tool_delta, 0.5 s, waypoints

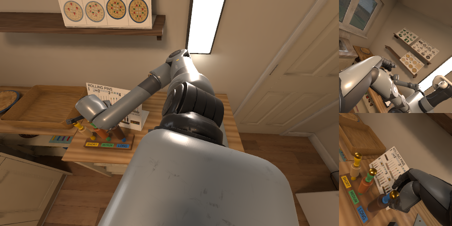R -312 515 345, 0 100 -1, -36 1 93, 31, tips 17 23 124, 26 71 125, 6 71 125, -13 41 59. L -206 1 -314, 55 24 80, 82 1 -57, 96, tips 17 13 122, 29 -106 123, 6 -107 125, -18 -107 121. Base. Head -71 54. Camera 835, 0 81 59, 100 0 0

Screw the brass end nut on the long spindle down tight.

R499499499500500385502t500499500i500501500m500501500r500499507 L500501501500500500500t500500500 B500500500 E501500
